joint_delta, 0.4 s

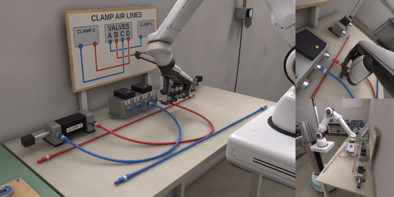R joints -5 28 114 -60 56 112, 575 -64 37, 2 9 -100, 5 -100 -9, 0, tips 25 56 155, 27 75 156, 9 64 89, -15 61 79, -32 59 72. Torso joints 522. Base. Camera -125 802 473, 65 -68 -34, -72 -69 -1

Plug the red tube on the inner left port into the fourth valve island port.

R501506493501495502500t501514492i502487493m500501498r500501498l501501500 B500500500
